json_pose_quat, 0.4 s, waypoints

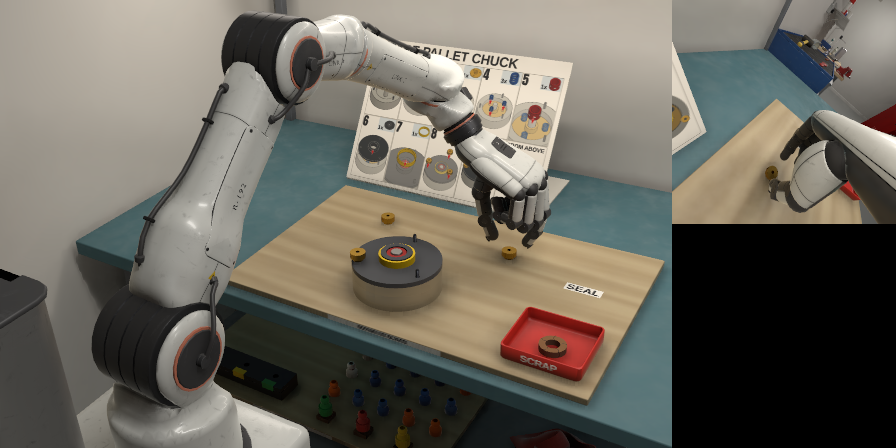R 717 -164 61, -1 0 -100, 10 -100 0, 22, tips 22 36 176, 22 97 178, 9 61 105, -14 57 94, -30 56 85. Base. Camera -450 -595 776, 72 49 -49, 53 -85 -6
{"arm": {"position": [0.717, -0.164, 0.061], "rotation": [0.001, -0.999, -0.049, 0.006], "gripper": 0.022, "thumb": [0.022, 0.036, 0.176], "index": [0.022, 0.097, 0.178], "middle": [0.009, 0.061, 0.105], "ring": [-0.014, 0.057, 0.094], "little": [-0.030, 0.056, 0.085]}, "base": [0.000, 0.000, 0.000]}

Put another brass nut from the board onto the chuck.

{"arm": {"position": [0.718, -0.164, 0.032], "rotation": [-0.002, -0.999, -0.050, 0.002], "thumb": [0.021, 0.036, 0.176], "index": [0.021, 0.097, 0.178], "ring": [-0.014, 0.057, 0.093], "little": [-0.030, 0.055, 0.084]}}
